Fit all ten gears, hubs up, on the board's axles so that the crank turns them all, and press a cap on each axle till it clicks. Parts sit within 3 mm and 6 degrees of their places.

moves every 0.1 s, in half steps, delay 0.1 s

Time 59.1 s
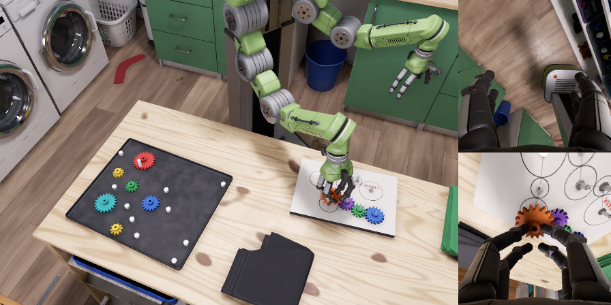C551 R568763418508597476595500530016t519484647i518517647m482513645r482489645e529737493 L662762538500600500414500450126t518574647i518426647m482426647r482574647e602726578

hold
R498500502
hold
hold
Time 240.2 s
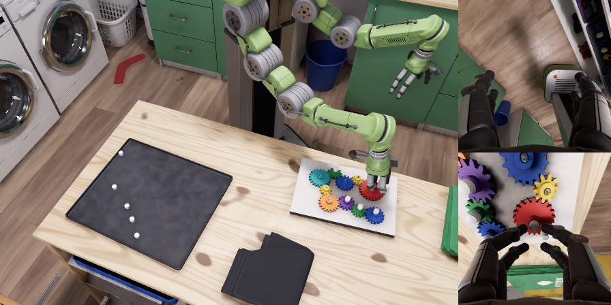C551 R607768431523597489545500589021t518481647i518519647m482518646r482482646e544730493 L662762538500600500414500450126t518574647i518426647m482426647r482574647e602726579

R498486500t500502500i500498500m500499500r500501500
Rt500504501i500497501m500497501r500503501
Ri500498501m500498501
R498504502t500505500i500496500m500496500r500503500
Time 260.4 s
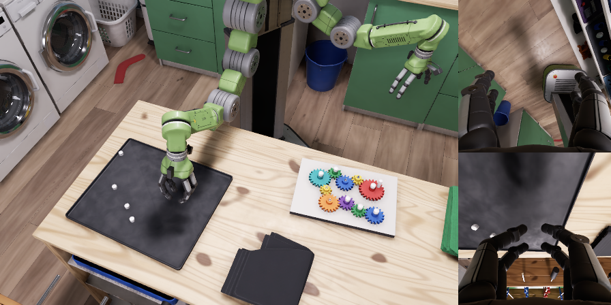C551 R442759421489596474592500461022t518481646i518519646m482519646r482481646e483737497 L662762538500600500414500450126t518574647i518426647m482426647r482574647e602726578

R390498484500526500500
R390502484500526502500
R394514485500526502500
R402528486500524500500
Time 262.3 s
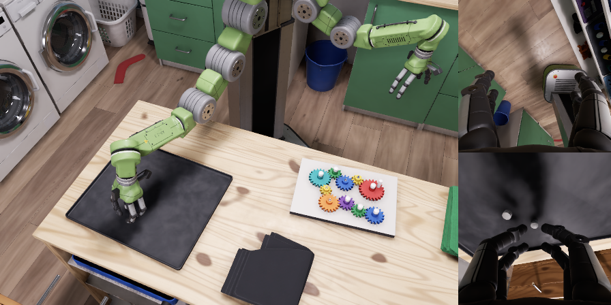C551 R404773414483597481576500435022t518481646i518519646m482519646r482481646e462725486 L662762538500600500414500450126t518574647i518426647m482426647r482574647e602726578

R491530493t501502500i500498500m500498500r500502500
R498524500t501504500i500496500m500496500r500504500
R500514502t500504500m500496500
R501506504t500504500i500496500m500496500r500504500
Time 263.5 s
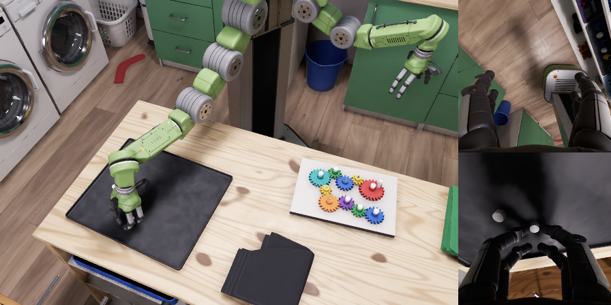C551 R401780412483597481575500434013t518486646i518515646m482512645r482488645e461723484 L662762538500600500414500450126t518574647i518426647m482426647r482574647e602726578

R502466502
R504450501
R512432502500496500500
R525426506500492500500
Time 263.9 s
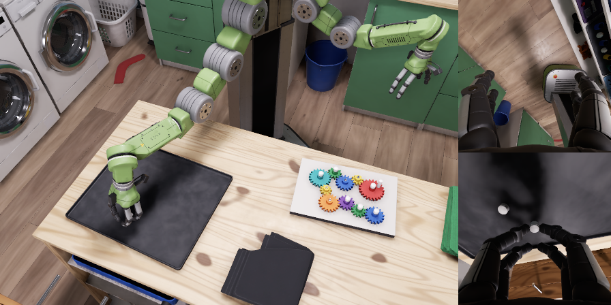C551 R402772412483597481576500435013t518486646i518515646m482512645r482488645e461722484 L662762538500600500414500450126t518574647i518426647m482426647r482574647e602726578

R546432507500488500500
R562444508500486500500
R576464508500482500500
R583478509502480498500
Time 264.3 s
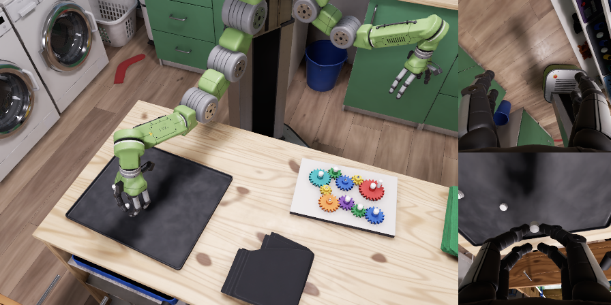C551 R412760413484596479581500441013t518486646i518515646m482512645r482488645e464724485 L662762538500600500414500450126t518574647i518426647m482426647r482574647e602726578

R587490510502478498500
R587494510502478500500
R587500512502478500500
R587500512502478498500
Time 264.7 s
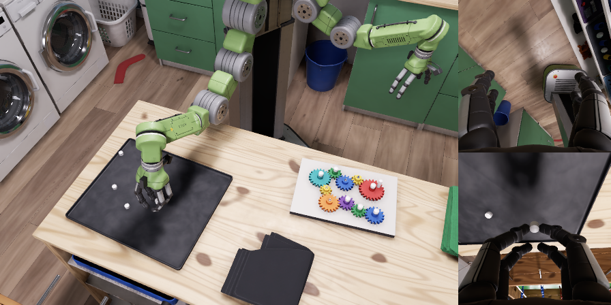C551 R429758414487596477589501454013t518486646i518515646m482512645r482488645e473729488 L662762538500600500414500450126t518574647i518426647m482426647r482574647e602726578

R589500512500478498500
R587498510500478498500
R587500510502478500500
R587500510502478500500
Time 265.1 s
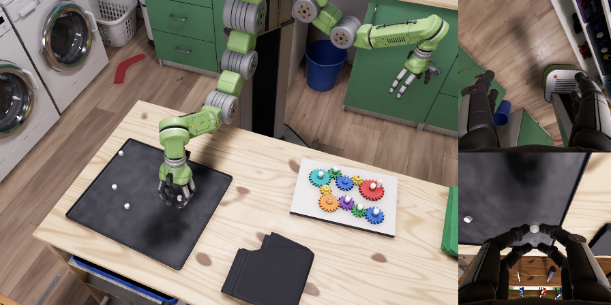C551 R447758416491596475595500468013t518486646i518515646m482512645r482488645e481734492 L662762538500600500414500450126t518574647i518426647m482426647r482574647e602726578

R587500512502478500500
R587498512500478498500
R587498510500478498500
R587500510500478498500
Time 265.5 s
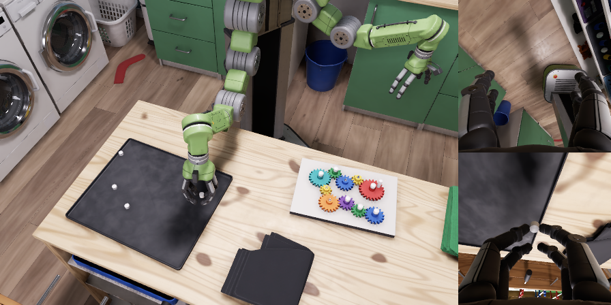C551 R465758418495596474599501483013t518486646i518515646m482512645r482488645e489737496 L662762538500600500414500450126t518574647i518426647m482426647r482574647e602726578

R587500512502478498500
R585498512502478500500
R585498512500478500500
R585500512500478498500
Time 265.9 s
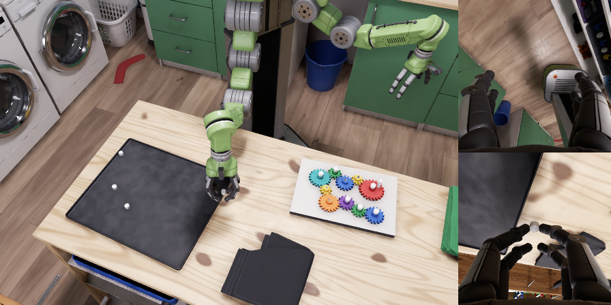C551 R483758420499597474600501499013t518486646i518515646m482512645r482488645e496738500 L662762538500600500414500450126t518574647i518426647m482426647r482574647e602726578

R585500512500480498500
R585498510502480498500
R585498510500478500500
R585498512500478500500
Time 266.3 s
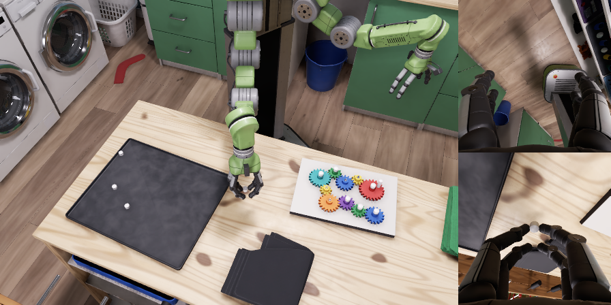C551 R501758422503597475599500514013t518486646i518515646m482512645r482488645e501739502 L662762538500600500414500450126t518574647i518426647m482426647r482574647e602726578

R585500512500478498500
R583498513500478498500
R583500513500478498500
R583498513500480498500
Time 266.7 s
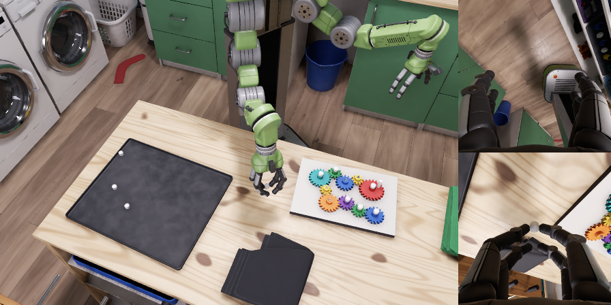C551 R519758424507597475596501529013t518486646i518515646m482512645r482488645e507740504 L662762538500600500414500450126t518574647i518426647m482426647r482574647e602726578

R585498512502480500500
R585498512502478500500
R585498512500478498500
R583500513500478498500
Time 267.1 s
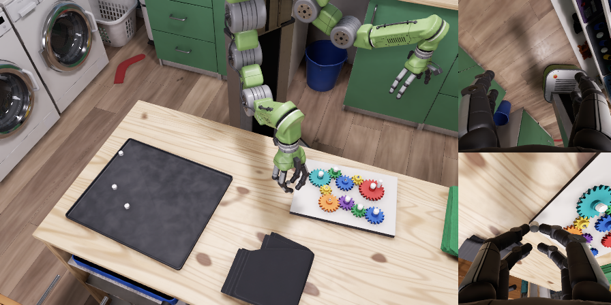C551 R537758427510597477590500543013t518486646i518515646m482512645r482488645e512739503 L662762538500600500414500450126t518574647i518426647m482426647r482574647e602726578

R583500513500478498500
R583502513500478498500
R583506513500480498500
R579512513500480500500
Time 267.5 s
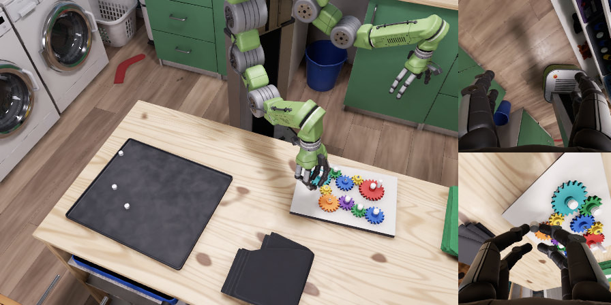C551 R554759429514597479583500556013t518486646i518515646m482512645r482488645e518739502 L662762538500600500414500450126t518574647i518426647m482426647r482574647e602726578

R569522511500482500500
R552528510500486498500
R529528505
R511522504498496498500
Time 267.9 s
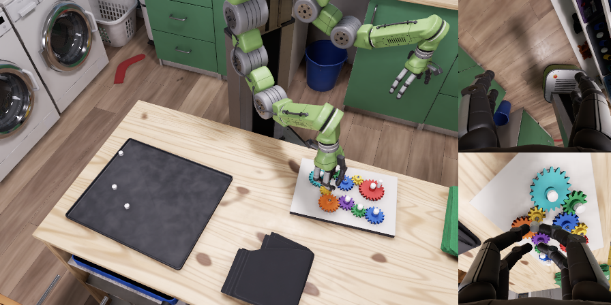C551 R568764431516597481576500565013t518486646i518515646m482512645r482488645e524740501 L662762538500600500414500450126t518574647i518426647m482426647r482574647e602726578

R500510502
hold
hold
hold
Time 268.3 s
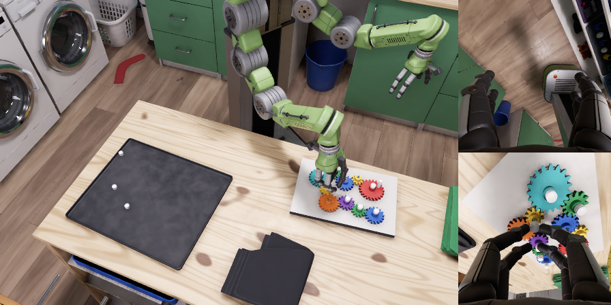C551 R569766431517597480575500566013t518486646i518515646m482512645r482488645e524741502 L662762538500600500414500450126t518574647i518426647m482426647r482574647e602726578

hold
R500504500
R500510498
R500514498
R498514500
R498512502
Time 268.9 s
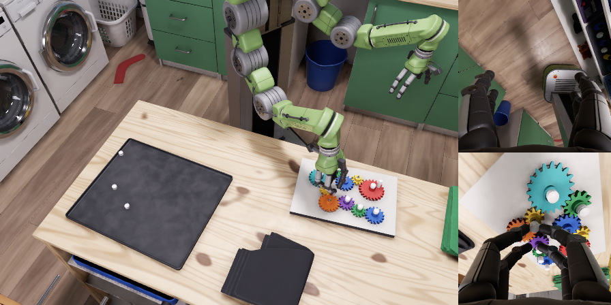C551 R569768430517597481575500566013t518486646i518515646m482512645r482488645e524742502 L662762538500600500414500450126t518574647i518426647m482426647r482574647e602726578

R498508502
hold
Rt500502499i500498500m500499500
hold
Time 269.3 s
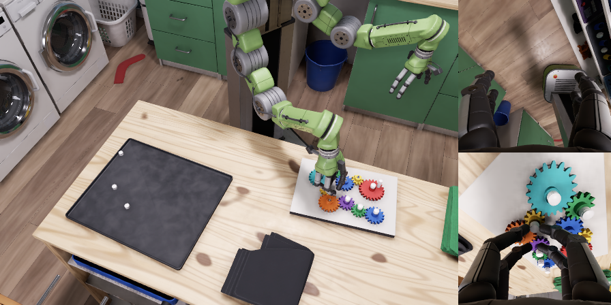C551 R569770430517597480575500566013t518486646i518515646m482512645r482488645e524743503 L662762538500600500414500450126t518574647i518426647m482426647r482574647e602726578

hold
Rt500501500i500498500
Rt500499500i500500499m500501500
Ri500501499m500502500r500499500
Rt500498500i500502500m500503500r500498500
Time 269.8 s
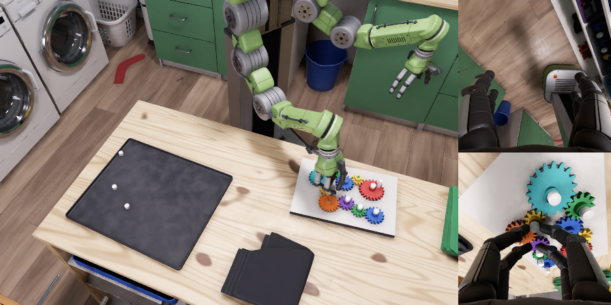C551 R569770430517597480575500566014t518486646i518516647m482511645r482488645e524743503 L662762538500600500414500450126t518574647i518426647m482426647r482574647e602726578

Rt500497500i500502500m500503500r500497500
Rt500497500i500502500m500503500r500497500
Rm500504500r500497500
Rt500499500m500504501r500497501
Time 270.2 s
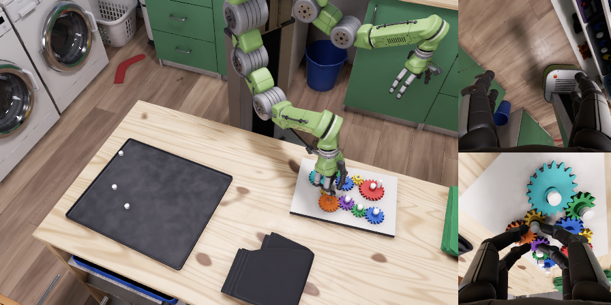C551 R569770430517597480575500566019t518483646i518518646m482515645r482485645e524743503 L662762538500600500414500450126t518574647i518426647m482426647r482574647e602726578

R498494502
R498486502r500498501
R498482502t500504501i500496501m500497501r500503501
R498484502t500504499i500495498m500495498r500505498
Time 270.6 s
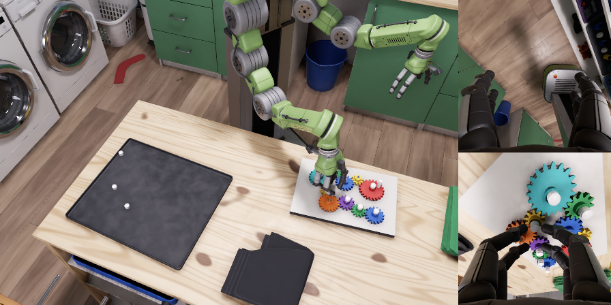C551 R569769430517597480575500566021t518482646i518518646m482518646r482483646e524742503 L662762538500600500414500450126t518574647i518426647m482426647r482574647e602726578

R498488502t500501500i500499500m500499500r500502500
Rt500504500i500496500m500496500r500504500
Ri500498501m500498501
R500502500t500504500i500496500m500496500r500504500
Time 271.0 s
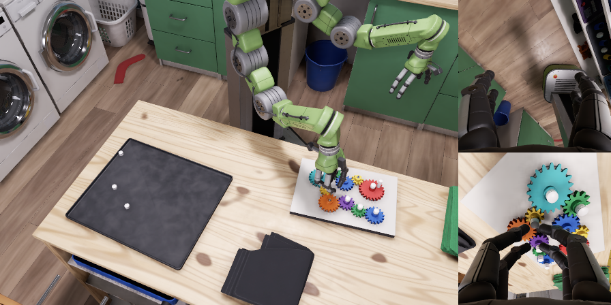C551 R569766431517597480575500566014t518485646i518515646m482515646r482486646e524742502 L662762538500600500414500450126t518574647i518426647m482426647r482574647e602726578

R500508500t500505500i500496500m500496500r500504500
R498512502i500496500m500496500r500504500
R498514502t500505500i500496500m500496500r500504500
R498518502t500499500i500501500m500496500r500504500
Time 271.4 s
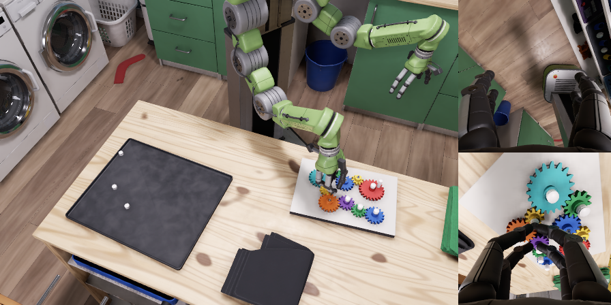C551 R569768430517597480575500566003t518491647i518511646m482510646r482491646e524742502 L662762538500600500414500450126t518574647i518426647m482426647r482574647e602726578

R498520502m500496500r500504500
Rt500503499i500496499m500497499r500503499
Rt500507498i500491498m500493496r500508496
Rm500493496r500507496
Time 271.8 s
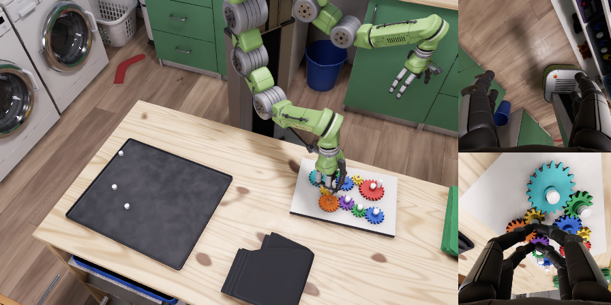C551 R569768430517596480575501566003t518492646i518511646m482507647r482494647e524742502 L662762538500600500414500450126t518574647i518426647m482426647r482574647e602726578

hold
R498508502t500503499i500496499m500497499r500503499
R498494502t500499500i500500499m500500501r500500501
R496480503i500501500m500501501r500499501
R494468501t500498500i500502500m500502500r500498500
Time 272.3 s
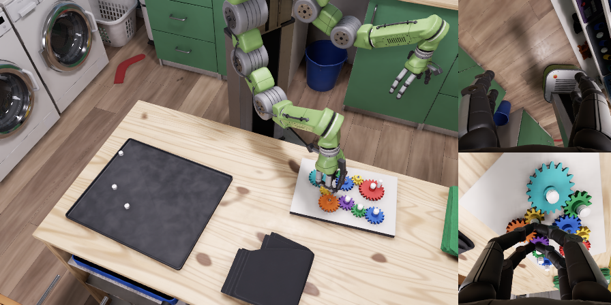C551 R569768430517597481575500566003t518491646i518510646m482508647r482493647e524742502 L662762538500600500414500450126t518574647i518426647m482426647r482574647e602726578

R478460502500506498500t500495500i500506500m500505499r500493499
R449460500500514500500t500491501i500510501m500510500r500488500
R421468499500520500500t500492500i500507500
R402480498500524500500i500503500
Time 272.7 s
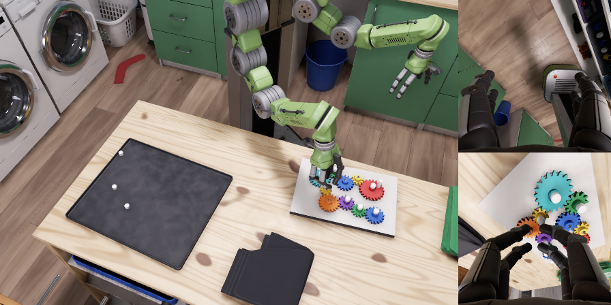C551 R562760430516597479579500562017t518484647i518518646m482515646r482485646e523740502 L662762538500600500414500450126t518574647i518426647m482426647r482574647e602726578

R390492498502528500500m500503500
R386498497502530502500
R386500497500530502500
R388500498500530502500
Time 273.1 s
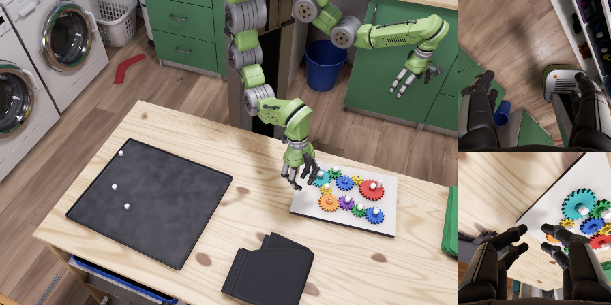C551 R540758429512597477589500545022t518481646i518519646m482519647r482481647e514740505 L662762538500600500414500450126t518574647i518426647m482426647r482574647e602726578

R388500498500528502500
R386500498500528502500
R386500498500530502500
R388498498500530502500
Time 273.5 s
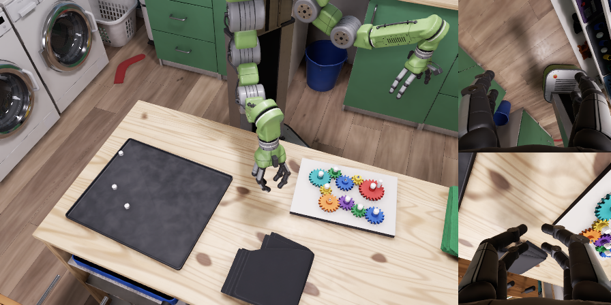C551 R517758429507597475597500526022t518481646i518519646m482519647r482481647e507741508 L662762538500600500414500450126t518574647i518426647m482426647r482574647e602726578

R388500498500528502500
R389500500500528500500
R389500500500530500500
R389498500500530502500
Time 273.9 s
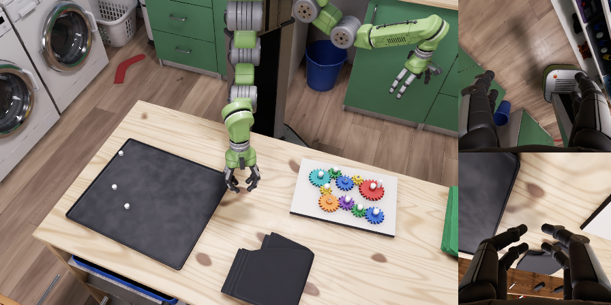C551 R493758428502597474600499506022t518481646i518519646m482519647r482481647e501741508 L662762538500600500414500450126t518574647i518426647m482426647r482574647e602726578

R389498500500528502500
R389498500500528502500
R389498500500530502500
R389498500498530502500
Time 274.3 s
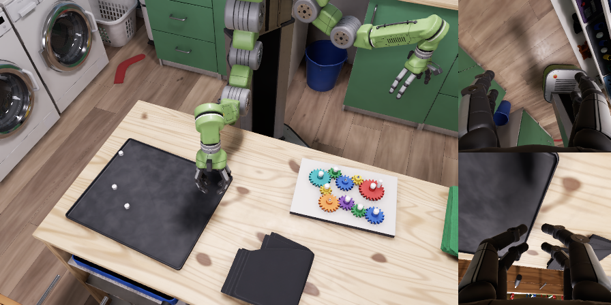C551 R470758428497597475599499485022t518481646i518519646m482519647r482481647e494740505 L662762538500600500414500450126t518574647i518426647m482426647r482574647e602726578

R389498500498530502500
R389498500498528502500
R391498502500528502500
R391498502500530502500
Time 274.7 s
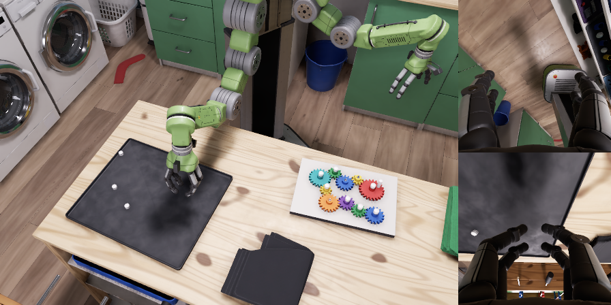C551 R447759428492597476594499465022t518481646i518519646m482519647r482481647e485739501 L662762538500600500414500450126t518574647i518426647m482426647r482574647e602726578

R389496502500530502500
R389496502498528502500
R391500502498528502500
R391504502498530502500
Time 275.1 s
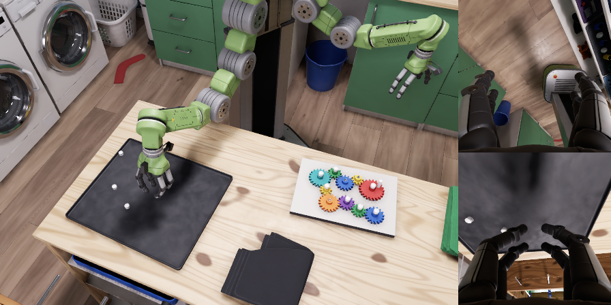C551 R424759428487597479585500447022t518481646i518519646m482519647r482481647e474735496 L662762538500600500414500450126t518574647i518426647m482426647r482574647e602726578

R397514501498528502500
R407530501498524502500
R427542502498520502500
R454548502498514502500
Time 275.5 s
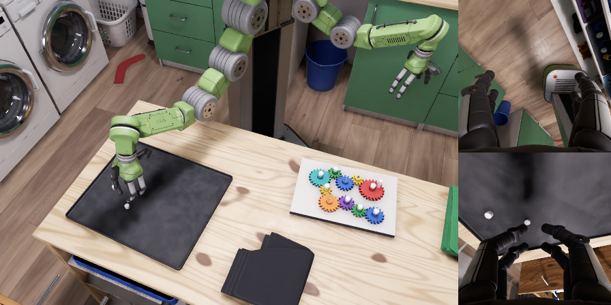C551 R403763428483597482573500432022t518481646i518519646m482519647r482481647e463730493 L662762538500600500414500450126t518574647i518426647m482426647r482574647e602726578

R478542502
R494532501
R500518502
hold
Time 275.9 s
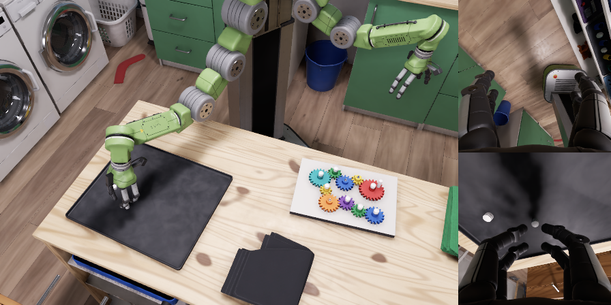C551 R398772428482597482570500429022t518481646i518519646m482519647r482481647e461730493 L662762538500600500414500450126t518574647i518426647m482426647r482574647e602726578

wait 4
Re500482500
hold
R503496504
R505496503
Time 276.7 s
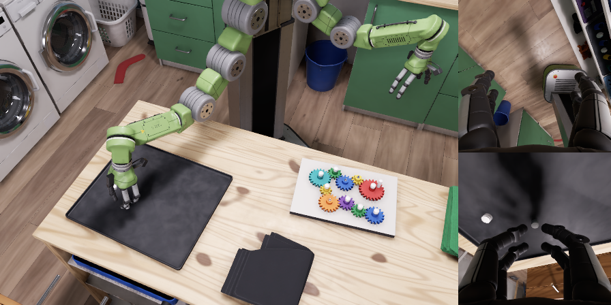C551 R398772428481597482570500429022t518481646i518519646m482519647r482481647e461731493 L662762538500600500414500450126t518574647i518426647m482426647r482574647e602726578

hold
Re500482500
R500498502
R498500500
R490512491
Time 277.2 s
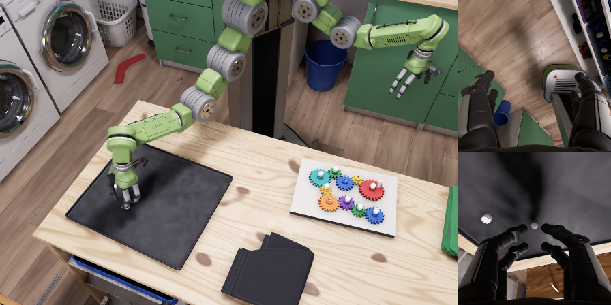C551 R398772428481597482570500429022t518481646i518519646m482519647r482481647e462731493 L662762538500600500414500450126t518574647i518426647m482426647r482574647e602726578

R483526485
R486532486
R493530493t500502500i500498501m500497500r500503500
R498522498t500504500i500496501m500495500r500506500
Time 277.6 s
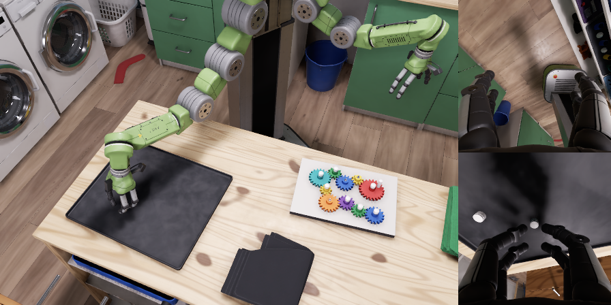C551 R396777425482597482570500429022t518481646i518519646m482519647r482481647e460729492 L662762538500600500414500450126t518574647i518426647m482426647r482574647e602726578

R500514502t500504500i500496500m500495500
R503506504t500501500i500498499m500498499r500502499
Rt500502500i500496499m500496499r500504499
R500502502i500496499
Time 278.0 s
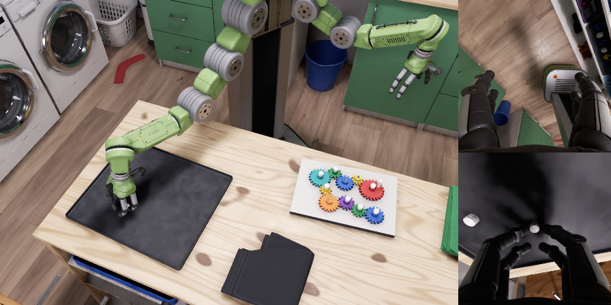C551 R396780425481597482570500429015t518485646i518515646m482514646r482486647e460729492 L662762538500600500414500450126t518574647i518426647m482426647r482574647e602726578

Rr500503499
Rt500502499
hold
R500498502
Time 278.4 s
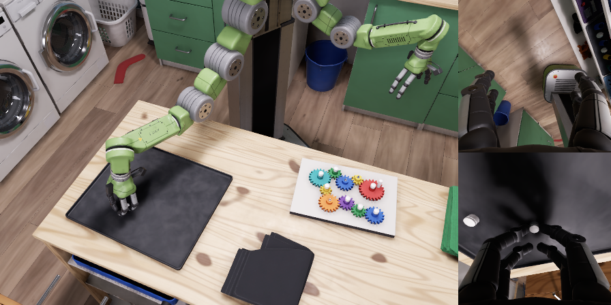C551 R396780425481597482570500429013t518485646i518514646m482511646r482490645e460729491 L662762538500600500414500450126t518574647i518426647m482426647r482574647e602726578

R500494502
R500488502
R501480504
R503466504
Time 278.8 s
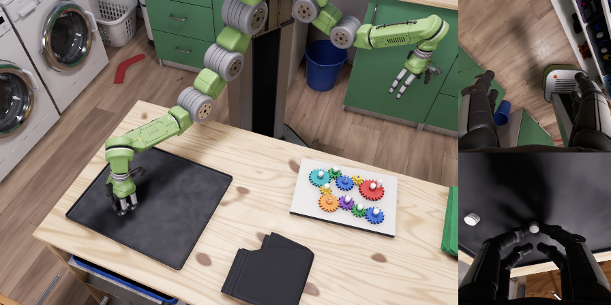C551 R395779425481597482570500429013t518485646i518514646m482511646r482490645e460729491 L662762538500600500414500450126t518574647i518426647m482426647r482574647e602726578

R503452504
R511436502500498500500
R523426502500496500500
R543430503500490500500
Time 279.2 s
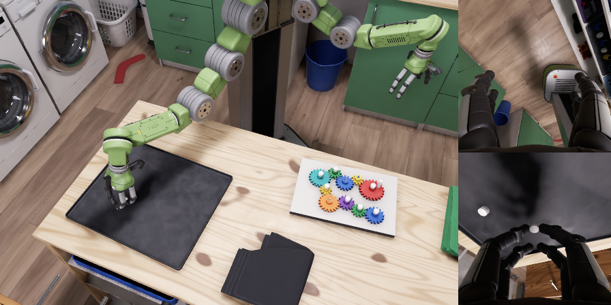C551 R397769425481596482571500429013t518485646i518514646m482511646r482490645e460728491 L662762538500600500414500450126t518574647i518426647m482426647r482574647e602726578

R560442504500486498500
R574462506502484498500
R580476505502482498500
R584490506502482500500
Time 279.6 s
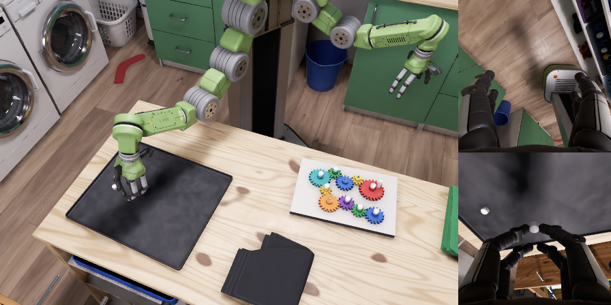C551 R410759426483596480577500436013t518485646i518514646m482511646r482490645e464729492 L662762538500600500414500450126t518574647i518426647m482426647r482574647e602726578

R586496506502480500500
R586500506502480498500
R586498506500480498500
R586498506500480498500
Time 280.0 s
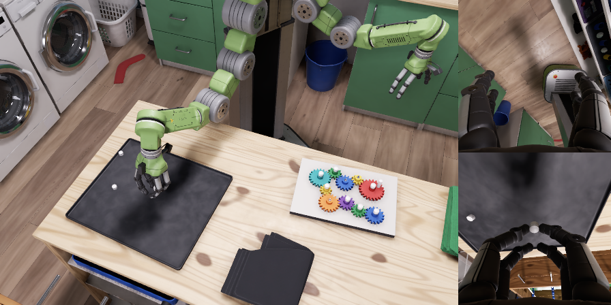C551 R427758426486596478585500448013t518485646i518514646m482511646r482490645e473734495 L662762538500600500414500450126t518574647i518426647m482426647r482574647e602726578

R586500508502480498500
R586500506502480500500
R586500506502480500500
R584500506500480498500
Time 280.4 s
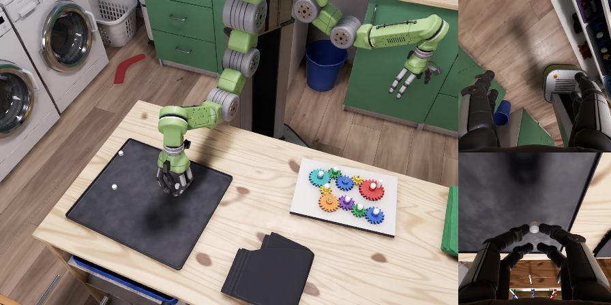C551 R445758427489596476592501460013t518485646i518514646m482511646r482490645e482738499 L662762538500600500414500450126t518574647i518426647m482426647r482574647e602726578

R584500508500480498500
R584500508502482498500
R584500508502482500500
R584500506500480500500
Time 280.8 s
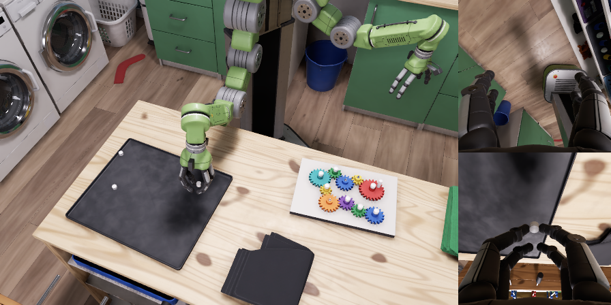C551 R462758428492597475596500472013t518485646i518514646m482511646r482490645e490740503 L662762538500600500414500450126t518574647i518426647m482426647r482574647e602726578

R586500506500480498500
R584498506500480498500
R584498508500480498500
R582498507500482498500
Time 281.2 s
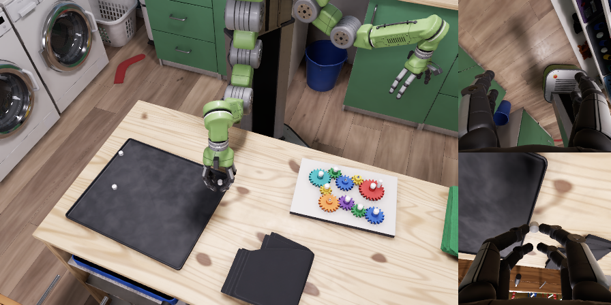C551 R480758429496596474599501486013t518485646i518514646m482511646r482490645e496741507 L662762538500600500414500450126t518574647i518426647m482426647r482574647e602726578

R584500506502482500500
R584500506502480500500
R584500508500480498500
R583498509500480498500
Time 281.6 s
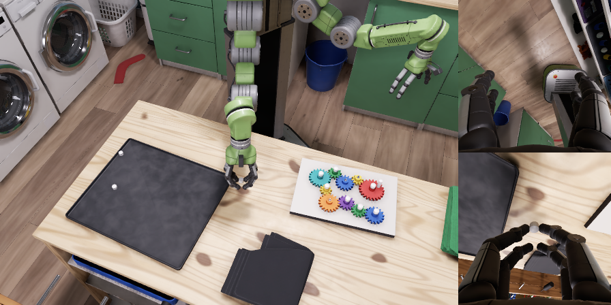C551 R498758430499597475600501500013t518485646i518514646m482511646r482490645e501741509 L662762538500600500414500450126t518574647i518426647m482426647r482574647e602726578

R583498509500480498500
R584498506500480498500
R584500506500482498500
R582498507500482500500
